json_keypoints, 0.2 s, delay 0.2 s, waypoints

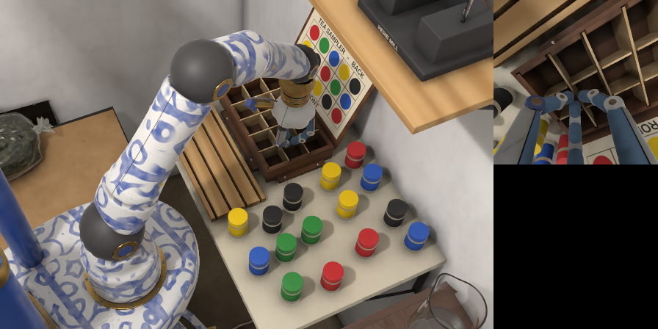R 536 16 911, 2 3 -100, 97 23 3, 7, tips 0 -12 145, 12 7 146, -9 4 145. Base. Camera -132 -556 2054, 39 42 -82, 74 -67 1
{"arm": {"points": [533.4, 12.8, 1031.3, 522.5, 13.3, 911.1, 549.0, 19.6, 911.8], "thumb": [0.0, -11.8, 144.8], "index": [11.6, 6.6, 146.4], "middle": [-9.0, 3.8, 145.1]}, "base": [0.0, 0.0, 0.000]}

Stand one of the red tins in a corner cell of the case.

{"arm": {"points": [526.8, -23.7, 1081.3, 497.4, -30.9, 960.6, 559.7, -9.0, 962.2], "thumb": [0.0, -31.8, 146.5], "index": [27.7, 16.0, 146.3], "middle": [-27.4, 15.8, 146.7]}, "base": [0.1, 0.1, 0.000]}
